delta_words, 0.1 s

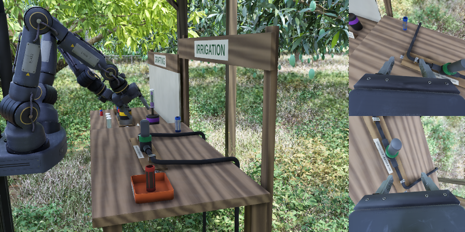R -163 286 1441, 46 82 33, 88 -46 -7, 78. L -290 308 1740, 64 67 37, 51 0 -86, 68. Base. Camera 515, -1 21 98, 100 3 0

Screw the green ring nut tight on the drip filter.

R up 1 near 3 tipright 1 L right 0 B500500500
